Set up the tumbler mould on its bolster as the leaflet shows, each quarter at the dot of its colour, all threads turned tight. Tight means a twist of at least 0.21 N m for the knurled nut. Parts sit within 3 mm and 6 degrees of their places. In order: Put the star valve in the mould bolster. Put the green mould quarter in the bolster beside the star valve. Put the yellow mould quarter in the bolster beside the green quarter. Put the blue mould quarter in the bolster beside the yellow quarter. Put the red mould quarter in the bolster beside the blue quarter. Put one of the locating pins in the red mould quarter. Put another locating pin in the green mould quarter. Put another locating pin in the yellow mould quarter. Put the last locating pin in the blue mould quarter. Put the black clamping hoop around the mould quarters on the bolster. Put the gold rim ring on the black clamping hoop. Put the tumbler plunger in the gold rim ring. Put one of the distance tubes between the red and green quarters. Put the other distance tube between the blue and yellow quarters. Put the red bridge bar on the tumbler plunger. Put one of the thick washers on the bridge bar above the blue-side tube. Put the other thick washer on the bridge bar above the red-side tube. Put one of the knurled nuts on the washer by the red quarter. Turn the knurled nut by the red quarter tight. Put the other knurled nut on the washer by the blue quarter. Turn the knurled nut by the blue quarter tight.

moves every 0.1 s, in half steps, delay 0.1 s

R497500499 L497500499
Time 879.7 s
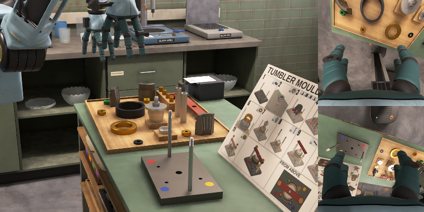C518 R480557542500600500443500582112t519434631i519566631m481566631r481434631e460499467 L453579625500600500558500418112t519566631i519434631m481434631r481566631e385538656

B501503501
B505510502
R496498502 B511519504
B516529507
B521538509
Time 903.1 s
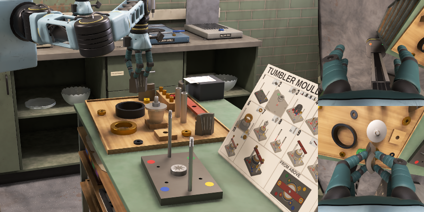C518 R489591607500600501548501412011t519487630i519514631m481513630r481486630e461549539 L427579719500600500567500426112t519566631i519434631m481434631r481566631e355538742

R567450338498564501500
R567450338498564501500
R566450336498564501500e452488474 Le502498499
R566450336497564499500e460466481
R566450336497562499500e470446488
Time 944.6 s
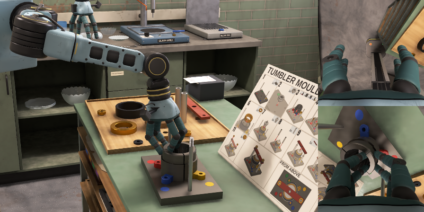C518 R510619525518598490415520548011t518487630i519514631m481514631r481487630e426546522 L427579719500600500567500426112t519566631i519434631m481434631r481566631e355538742

R496440502t500497500i500503500m500503500r500497500e493498499
R494398512500498500500t500495500i500505500m500505500r500495500e486494498
R490370527501492502500t500491500i500510499m500510499r500491500
R484364561501482502500i500508500m500508500
R477378597502472504500m500505500
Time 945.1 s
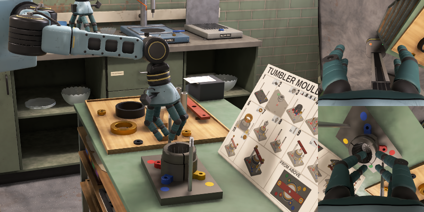C518 R510607526518598490414520548021t518481631i519519631m481519631r481482630e424545522 L426579719500600500567500426112t519566631i519434631m481434631r481566631e355538742

R470410634503462505500t500498500e510492502
R464444657503456505500r500498501
R461478671503452507500
R461502674502450508500
R462518677502448508500e567504515
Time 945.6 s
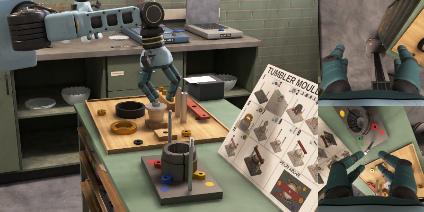C518 R505590550517598495405518526031t518477631i519524631m481524631r481476631e426543522 L427579719500600500567500426112t519566631i519434631m481434631r481566631e355538742

R462526677502448508500e584508524
R465532678502448508500e600516533
R469534678502448508500
R475534680502448508500
R479534680501448506500
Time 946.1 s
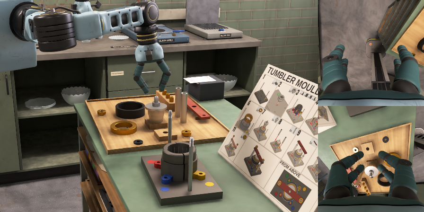C518 R499595584513599500401513493031t518477631i519524631m481524631r481476631e442544527 L427579719500600500567500426112t519566631i519434631m481434631r481566631e355538742

R485534682501450506500
R487534683501450506500
R492536683501448506500
R496534683499448507500
R501534683498448505500e591536658
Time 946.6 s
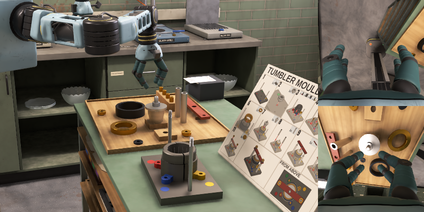C518 R498602619508600503409508460031t518477631i519524631m481524631r481476631e468550546 L427579719500600500567500426112t519566631i519434631m481434631r481566631e355538742

R504534682498450505500
R509536682497450504500
R510536681497450504500
R511536676498450501500
R511538668498452501500
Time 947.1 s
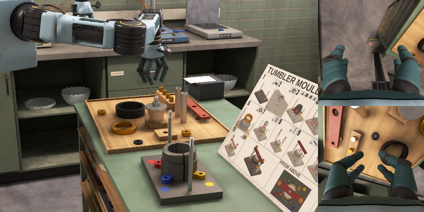C518 R500609654502600502427503432031t518477631i519524631m481524631r481476631e482556578 L427579719500600500567500426112t519566631i519434631m481434631r481566631e355538742

R508538649498458501500
R507536627498464501500
R505534595499472498500
R503530567501480497500
R500522538501488497500
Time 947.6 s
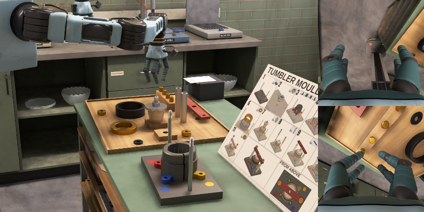C518 R502616683499600500448499415031t518477631i519524631m481524631r481476631e480559609 L426579719500600500567500426112t519566631i519434631m481434631r481566631e355538742

R500512518
hold
R498500501
hold
hold
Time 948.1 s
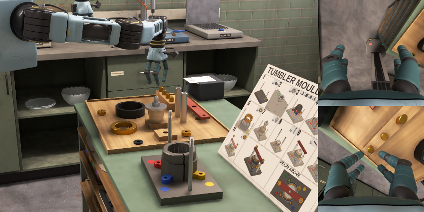C518 R503619688500600500453500412031t518477631i519524631m481524631r481476631e478560615 L426579719500600500567500426112t519566631i519434631m481434631r481566631e355538742

hold
hold
R498500496
R500500496
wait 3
R497512499
R497526499
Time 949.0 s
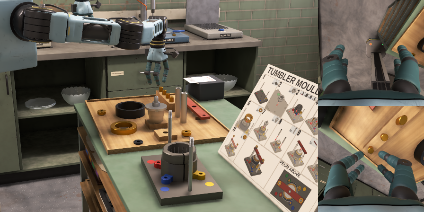C518 R503619688500600500453500412031t518477631i519524631m481524631r481476631e478560615 L426579719500600500567500426112t519566631i519434631m481434631r481566631e355538742

R497538499
R497540499
R497530499
R496520497
R496510497
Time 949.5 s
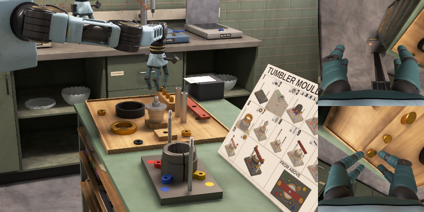C518 R503625688500600500453500412031t518477631i519524631m481524631r481476631e477563615 L426579719500600500567500426112t519566631i519434631m481434631r481566631e355538742

hold
hold
hold
Rt500505501i500494500m500494500r500507500
Rt500511501i500488500m500488500r500513500
Rt500511500i500488500m500488500
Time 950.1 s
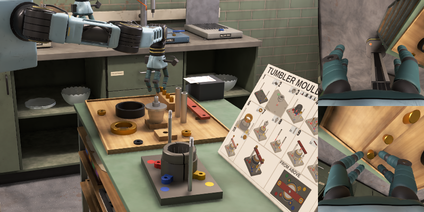C518 R503627688500600500453500412030t518477631i519523631m481523631r481476631e477563615 L426579719500600500567500426112t519566631i519434631m481434631r481566631e355538742

Rt500505498i500493498m500492498r500508498
Rt500510496i500484494m500484494r500516494
Rt500515493i500476488m500478488r500522488
Rt500517492i500475487m500478488r500522488
Rt500516493m500483491
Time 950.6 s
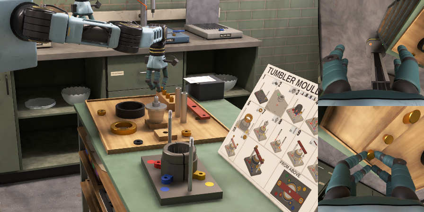C518 R503627688500600500453500412011t518487630i519513631m481506628r481494628e477563615 L426579719500600500567500426112t519566631i519434631m481434631r481566631e355538742

R497494499r500516491
R497472499
R497442495
R493408472
R489386443500502500500
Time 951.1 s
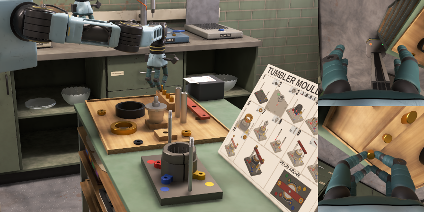C518 R503624688500600500453500412010t518487630i519513630m481505628r481495628e477562615 L426579719500600500567500426112t519566631i519434631m481434631r481566631e355538742

R481390403
R474408366
R470432339
R468450325498502501500
R467462319
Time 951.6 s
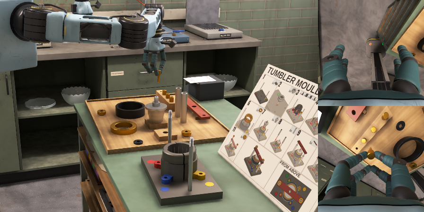C518 R499605670501600501452501412010t518487630i519513630m481505628r481495628e483556594 L426579719500600500567500426112t519566631i519434631m481434631r481566631e355538742

R466470317
R469474318
R471476317497502504500
R477476316
R482476316
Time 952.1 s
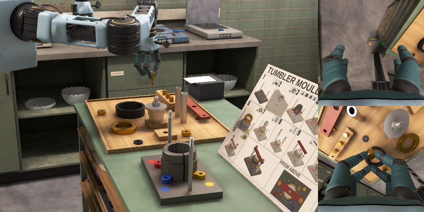C518 R494599639501600501451502413010t518487630i519513630m481505628r481495628e477552560 L427579719500600500567500426112t519566631i519434631m481434631r481566631e355538742

R488476315498502501500
R490476316
R497476316e366476400
R501476316496502502500e365484416
R508478315e372490435
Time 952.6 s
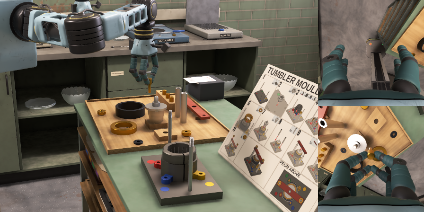C518 R492594599501600501450501413010t518487630i519513630m481505628r481495628e453546533 L427579719500600500567500426112t519566631i519434631m481434631r481566631e355538742

R513480317498502501500e385492453
R517484317498502501500e400498466
R519492316
R520512318
R519536325497502499500
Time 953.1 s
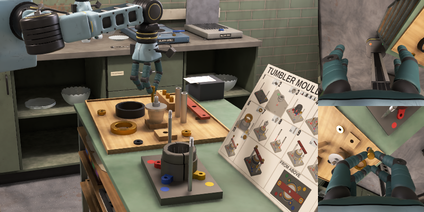C518 R495591568500600501449501414010t518487630i519513630m481505628r481495628e431545523 L426579719500600500567500426112t519566631i519434631m481434631r481566631e355538742

R515570345e466506494
R512598371497502499500e480514496
R506612406e495518498
R504612438e502518499
R499594465
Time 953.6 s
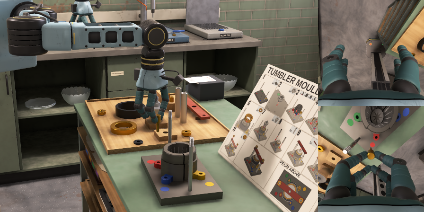C518 R499602537499600501448501414010t518487630i519513630m481505628r481495628e424546521 L426579719500600500567500426112t519566631i519434631m481434631r481566631e355538742

R499572483t500515494i500475487
R497544493
R496522497
hold
hold
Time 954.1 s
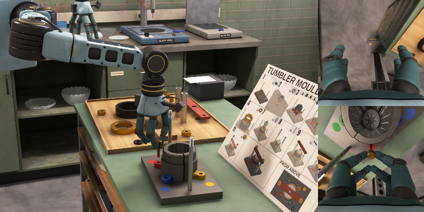C518 R499618531500600500448500415010t518487630i519513630m481505628r481495628e425548522 L427579719500600500567500426112t519566631i519434631m481434631r481566631e355538742

hold
R497498499
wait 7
R496498502
hold
hold
hold
R498500501497500499500
R498504501496500500500
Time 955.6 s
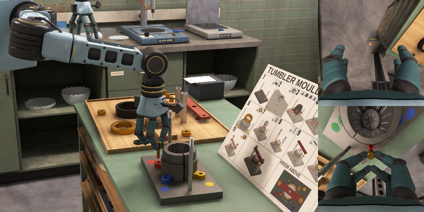C518 R499619531500600500448500415010t518487630i519513630m481505628r481495628e425548522 L427579719500600500567500426112t519566631i519434631m481434631r481566631e355538742

R500508500494500501500
R498512501
R498514501
R498514501
R496514500
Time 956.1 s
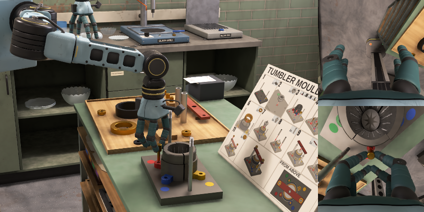C518 R500621532499600497448497415010t518487630i519513630m481505628r481495628e426547522 L427579719500600500567500426112t519566631i519434631m481434631r481566631e355538742

R497512499
R497512499
R498514501
R496514502
R496514502
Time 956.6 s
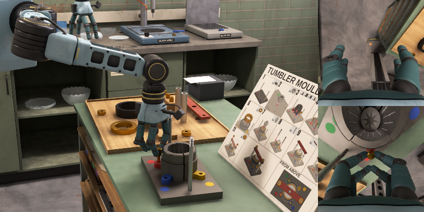C518 R500624531499600497448497415010t518487630i519513630m481505628r481495628e427548522 L427579719500600500567500426112t519566631i519434631m481434631r481566631e355538742

R496514502i500474486
R496514502
R496514500
R498512501
R498510501
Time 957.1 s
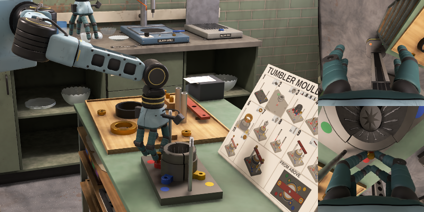C518 R499627531499600497448497415010t518487630i519513630m481505628r481495628e428548522 L427579719500600500567500426112t519566631i519434631m481434631r481566631e355538742

R498508501
R496506502
hold
hold
hold
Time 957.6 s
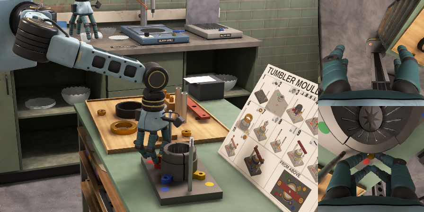C518 R500629532499600497448497415010t518487630i519513630m481505628r481495628e428548522 L427579719500600500567500426112t519566631i519434631m481434631r481566631e355538742

hold
R497498499t500507497i500486494m500492496r500508496
R497494499t500501500i500501500m500499500r500499500e497508499
R497472499t500498500i500502500m500502500r500498500
R497442499t500496500i500504500m500504500r500496500
R498400501t500490500i500509500m500513501r500489501
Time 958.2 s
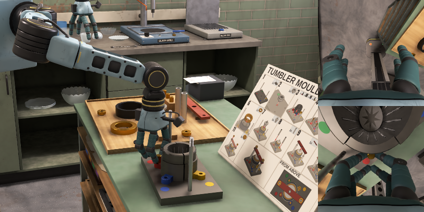C518 R500628532499600497448497415013t518486631i519515631m481506628r481493628e428549522 L427579719500600500567500426112t519566631i519434631m481434631r481566631e355538742

R496366502t500490500i500510500m500514502r500487502e481480498
R495340504t500494500i500507500m500513502r500488502e484478499
R496330515i500503500r500492501e498482501
R499348549501504502500m500505501r500495501e512484503
R502378592501506502500e534490506
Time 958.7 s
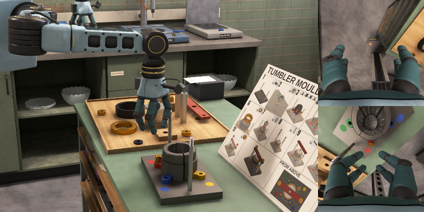C518 R500603532500600497448498415032t518476631i519524631m481521630r481479630e424545522 L426579719500600500567500426112t519566631i519434631m481434631r481566631e355538742

R504430631501508502500r500498501
R506476657501510502500
R506510672500512500500
R504528677502512499500
R503534680502512499500
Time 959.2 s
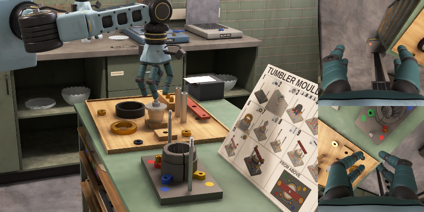C518 R501590556499600497443497418032t518476631i519524631m481523631r481476631e433543524 L427579719500600500567500426112t519566631i519434631m481434631r481566631e355538742

R503536680504512500500
R503538680504512500500
R503538680504512500500
R504538682504512498500
R504536682502512499500
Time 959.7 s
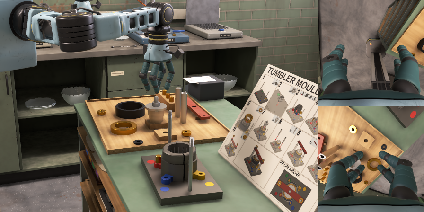C518 R503597590499600498437498422032t518476631i519524631m481523631r481476631e454545533 L427579719500600500567500426112t519566631i519434631m481434631r481566631e355538742

R504536682502512499500
R504536682504512498500
R504538682504512498500e586536643
R502538681504512498500e572530652
R502536681503512496500
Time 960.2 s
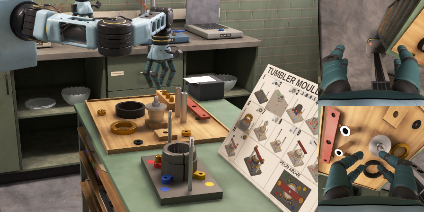C518 R505604625499600498431498428032t518476631i519524631m481523631r481476631e474553556 L427579719500600500567500426112t519566631i519434631m481434631r481566631e355538742

R503536680503512496500
R504536677503512496500
R503536669503510496500
R502536649503510496500
R500536626
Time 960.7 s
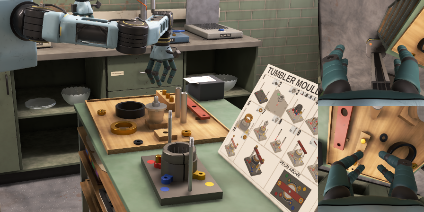C518 R507611659499600499425498433032t518476631i519524631m481523631r481476631e483558587 L427579719500600500567500426112t519566631i519434631m481434631r481566631e355538742

R500536593501506497500
R499534563501504497500
R499526536
hold
hold
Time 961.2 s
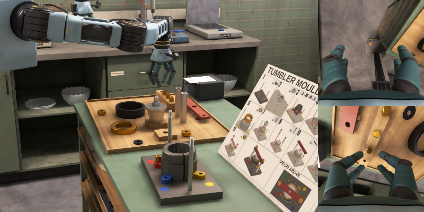C518 R507618678499600499423499437032t518476631i519524631m481523631r481476631e481560606 L426579719500600500567500426112t519566631i519434631m481434631r481566631e355538742

hold
hold
R498512501
R497526504502500499500
R497538504
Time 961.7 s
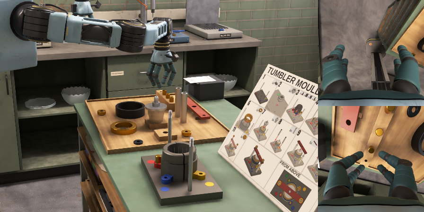C518 R507620679500600500423500437032t518476631i519524631m481523631r481476631e480561607 L426579719500600500567500426112t519566631i519434631m481434631r481566631e355538742

R498540501
R497532499
R497520499
hold
hold
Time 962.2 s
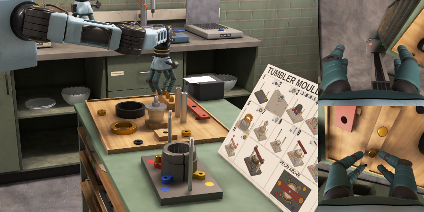C518 R507626679500600500423500437032t518476631i519524631m481523631r481476631e480564608 L426579719500600500567500426112t519566631i519434631m481434631r481566631e355538742

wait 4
R498500496
hold
hold
hold
R497498495t500505500i500494500m500495500r500506500
R497498493t500511500i500488500m500489500r500512500
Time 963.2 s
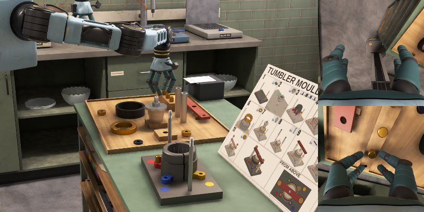C518 R507627679500600500423500437032t518476631i519524631m481523631r481476631e480564607 L426579719500600500567500426112t519566631i519434631m481434631r481566631e355538742

R497498493500502500500t500511500m500489500r500512500
Rt500501500i500497499m500497499r500504499
Rt500506498i500489496m500489496r500511496
Rt500512495i500481491m500482492r500518491
Rt500517493i500475488m500476489r500524488
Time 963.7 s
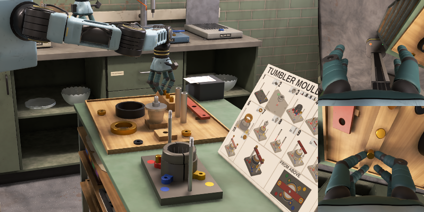C518 R507627678500600500422500437015t518484631i519515630m481514630r481487630e480564606 L426579719500600500567500426112t519566631i519434631m481434631r481566631e355538742

Rm500483491r500518490
R496494497
R498474496m500485492
R498446496
R499406494
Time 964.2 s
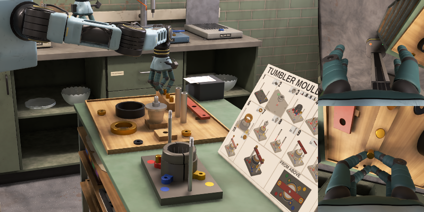C518 R507625678500600500422500437010t518487630i519513630m481506627r481495627e480564606 L426579719500600500567500426112t519566631i519434631m481434631r481566631e355538742

R499374485500502500500
R504362456500510500500
R509372421498520501500
R515406382498530501500
R521442353498536501500
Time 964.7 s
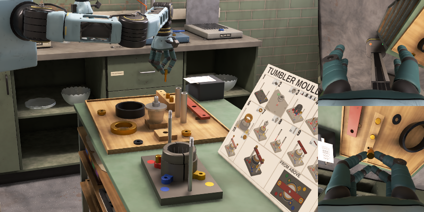C518 R508602671501600500418501442010t518487630i519513630m481506627r481495627e482555600 L426579719500600500567500426112t519566631i519434631m481434631r481566631e355538742

R523470334499540503500
R524486327499544503500
R523494325498544501500
R522496326498544501500
R522496326498544501500
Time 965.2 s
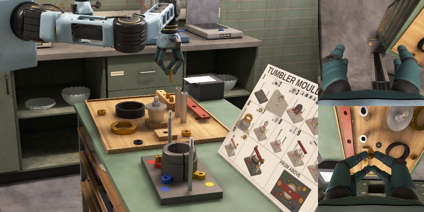C518 R513597640501600501406501466010t518487630i519513630m481506627r481495627e481553573 L427579719500600500567500426112t519566631i519434631m481434631r481566631e355538742

R522496326498544501500
R523496325498544501500
R523498325498544501500
R522496326498544501500
R522496326498544501500
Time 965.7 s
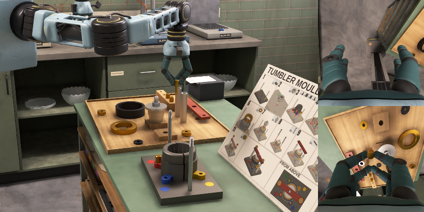C518 R518597606500600501400500495010t518487630i519513630m481506627r481495627e470550549 L427579719500600500567500426112t519566631i519434631m481434631r481566631e355538742

R522496326498544501500
R522496328497544499500e440488444
R522496328497544499500e445492455
R522496328499544498500e454498464
R522502328500544500500
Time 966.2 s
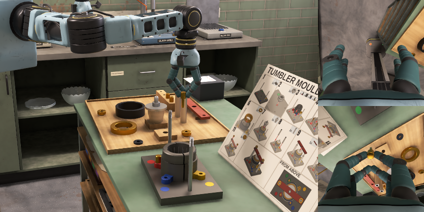C518 R523596572500600500403500525010t518487630i519513630m481506627r481495627e457546535 L427579719500600500567500426112t519566631i519434631m481434631r481566631e355538742

R521514333498542501500
R518542352497538499500
R513572379497532499500
R509592416497522499500
R504596452
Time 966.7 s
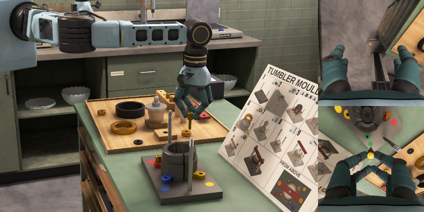C518 R527604543499600501413499549010t518487630i519513630m481506627r481495627e452546532 L427579719500600500567500426112t519566631i519434631m481434631r481566631e355538742

R500584478
R498566492
R496540497
hold
hold
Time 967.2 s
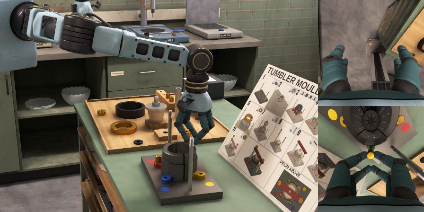C518 R528618538499600500415500552010t518487630i519513630m481506627r481495627e453547533 L427579719500600500567500426112t519566631i519434631m481434631r481566631e355538742

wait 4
R496498502
R497498504
hold
hold
hold
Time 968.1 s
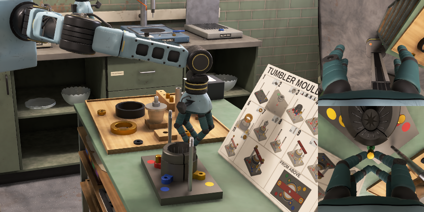C518 R528619538500600500415500552010t518487630i519513630m481506627r481495627e453547533 L427579719500600500567500426112t519566631i519434631m481434631r481566631e355538742

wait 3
R496500500499500498500
R496504502497500499500
R496508502496500497500
R496512502
R496512502497500499500
R496514502
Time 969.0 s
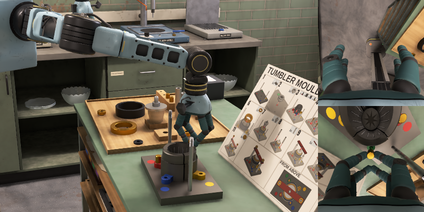C518 R528620539501600498415501552010t518487630i519513630m481506627r481495627e453547533 L427579719500600500567500426112t519566631i519434631m481434631r481566631e355538742

R498512501
R498514501
R497512499
R496510497
R493506494
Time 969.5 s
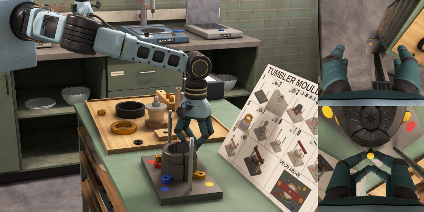C518 R528623539500600498415502552010t518487630i519513630m481506627r481495627e454547533 L427579719500600500567500426112t519566631i519434631m481434631r481566631e355538742

R493504494
R493502494
R495500494
R495500494
R496502495
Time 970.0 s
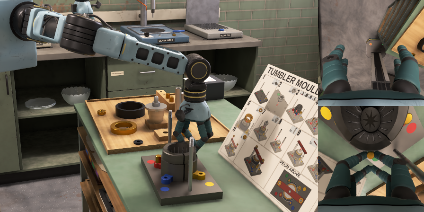C518 R528624538501600498415502552010t518487630i519513630m481506627r481495627e454547533 L427579719500600500567500426112t519566631i519434631m481434631r481566631e355538742

R496504497
R498506501
R499508503
R500510504
R499510503
